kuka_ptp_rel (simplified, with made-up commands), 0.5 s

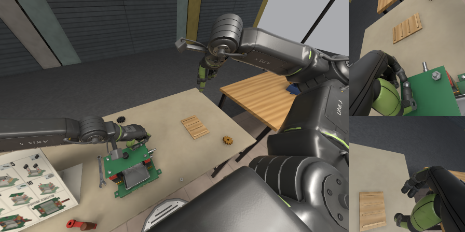R joints 118 71 -91 125 -106 103 -97, 414 -335 1156, 1 1 -100, 82 -57 1, 38, tips 15 21 124, 23 74 125, 6 73 125, -10 40 66, -21 39 59. L joints 110 21 -126 113 -91 21 -166, 389 -28 953, -1 0 -100, -24 97 0, 2, tips 18 -34 105, 18 -60 105, 6 -43 70, -10 -40 62, -21 -39 56. Torso joints 454. Base. Head -28 47. Camera 93 -38 1423, 60 -32 -73, -47 -88 0

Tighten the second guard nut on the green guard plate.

R: PTP_REL {A1 0.01, A2 -0.12, A3 0.01, A4 -0.01, A5 0.02, A6 0.06, A7 0.08}
R: GRIP(37.8)
L: PTP_REL {A1 -8.49, A2 4.02, A3 11.18, A4 7.06, A5 -31.58, A6 20.59, A7 42.50}
L: GRIP(13.6)
L: SET_thumb({thumb_x 0.8, thumb_y -0.6, thumb_z -1.2})
L: SET_index({index_x -0.2, index_y -1.5, index_z 0.5})
L: SET_middle({middle_x 0.0, middle_y 0.2, middle_z 0.8})
L: SET_ring({ring_x 0.1, ring_y 0.1, ring_z 1.3})
L: SET_little({little_x -0.1, little_y 0.1, little_z 0.8})
